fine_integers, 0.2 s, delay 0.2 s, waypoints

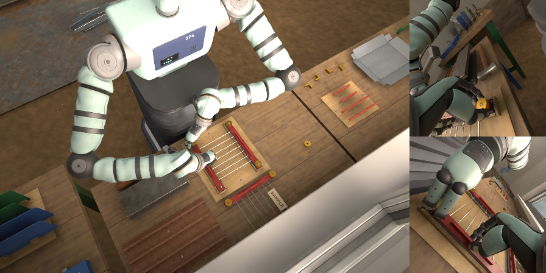R 416 -77 32, 0 1 -100, 0 100 1, 1, tips 12 31 104, 18 44 105, 4 44 105. L 317 -78 37, 1 0 -100, -42 91 0, 17, tips 13 -23 104, 19 -54 105, 4 -53 105. Base. Camera 709 -263 1001, -37 22 -90, 52 85 0
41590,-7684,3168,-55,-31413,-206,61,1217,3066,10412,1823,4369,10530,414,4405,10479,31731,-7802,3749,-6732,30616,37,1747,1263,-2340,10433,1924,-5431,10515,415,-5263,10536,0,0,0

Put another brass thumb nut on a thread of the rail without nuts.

41609,-7663,2948,-38,-31458,4,0,1500,4959,9604,1745,3271,10044,417,3740,10148,31737,-7719,3728,-6794,30627,34,1927,1260,-2210,10439,2045,-5555,10519,411,-5380,10439,0,-29,-2
